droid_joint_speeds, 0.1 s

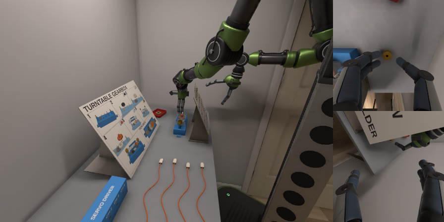R joints -15 -31 120 0 -83 0, 357 -147 172, 68 19 -71, 68 18 71, 126, tips 0 -75 146, 12 74 147, -12 74 147. L joints -24 18 51 38 -43 117, 531 -34 44, 0 0 -100, 42 -91 0, 33, tips 0 26 146, 12 -25 147, -12 -25 147. Torso joints 827. Base. Camera -22 749 443, 61 -69 -39, -75 -66 1

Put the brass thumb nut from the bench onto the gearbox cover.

[0.00, 0.00, 0.00, 0.00, 0.00, 0.00, 0.00, 0.000, 0.000, 0.000, 0.000, 0.000, 0.000, 0.000, 0.000, 0.000, 0.00, 0.03, -0.04, -0.01, -0.01, 0.02, 0.74, 0.000, 0.000, 0.000, 0.000, 0.000, 0.000, 0.000, 0.000, 0.000, 0.000, 0.000, 0.000, 0.00]
